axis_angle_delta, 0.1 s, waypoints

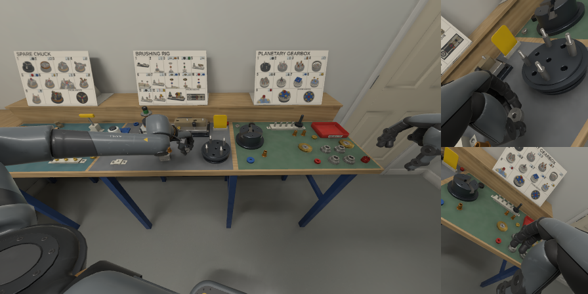R 500 -340 1144, 0 0 -100, 99 17 0, 62, tips 17 7 124, 27 86 125, 6 86 125, -13 40 67. L 578 305 926, 0 0 -100, -100 9 0, 19, tips 17 -29 123, 25 -65 124, 6 -65 124, -14 -42 57. Base. Head 15 42. Camera 131 22 1400, 72 19 -67, 26 -97 0

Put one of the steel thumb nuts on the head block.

right position: 0.0 0.0 0.0; rotation: -0.28 0.45 -0.85 0.5; thumb: 0.0 0.0 0.0; index: 0.0 0.0 0.0; middle: 0.0 0.0 0.0; ring: 0.0 0.0 0.0
left position: -0.2 0.6 2.1; rotation: 0.80 -0.58 -0.15 0.3; gripper: 0.5; thumb: 0.2 -2.3 -0.8; index: -0.1 1.2 -0.4; middle: 0.0 1.1 -0.4; ring: 0.0 0.1 0.0
base: 0.0 0.0 0.0
head: 0.2 0.0
